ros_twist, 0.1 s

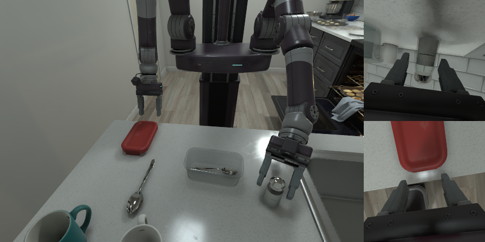R 378 -275 50, 34 0 -94, 0 -100 0, 64. L 675 142 52, 81 -38 -45, 42 91 0, 58. Camera 978 -11 450, -80 -18 -58, -18 98 -5

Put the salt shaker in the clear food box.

right_twist: {linear: {x: 0.000, y: 0.000, z: 0.000}, angular: {x: 0.00, y: 0.00, z: 0.00}}
right_gripper: {position: 0.064}
left_twist: {linear: {x: 0.000, y: 0.000, z: 0.000}, angular: {x: 0.00, y: 0.03, z: -0.01}}
left_gripper: {position: 0.022}
